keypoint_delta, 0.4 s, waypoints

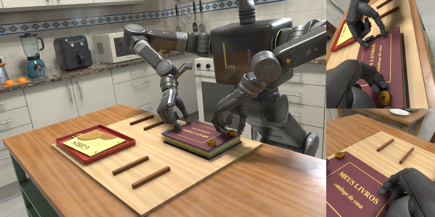R 29 340 920, 40 88 -26, -54 0 -84, 31, tips 17 15 124, 16 79 125, 6 44 72, -10 40 64, -21 39 58. L 172 335 815, 1 100 0, 90 -1 -43, 31, tips 15 -24 124, 24 -70 125, 7 -70 125, -10 -40 66, -22 -39 60. Base. Camera 395, -3 29 96, 99 12 0

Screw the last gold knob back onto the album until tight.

R501504500502500505497500498t498500500i500500500m500500499l500500500 L500500501510500523491500476t500500500i500500500m500501500r500500500l500500500 B500500500
